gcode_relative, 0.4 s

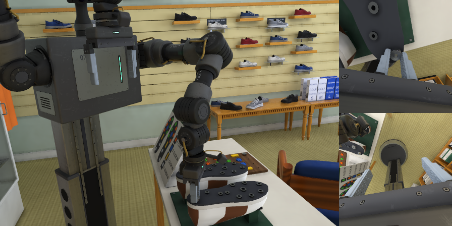R 366 -125 1355, 0 0 -100, 0 -100 0, 110. L 482 51 952, 0 0 -100, 37 -93 0, 23. Base. Camera 908 -529 1442, -64 72 -28, 76 65 -5

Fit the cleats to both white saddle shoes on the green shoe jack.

T2 G91 G1 X0.9 Y-0.3 Z0.0 A0.0 B0.0 C0.0 S34.4
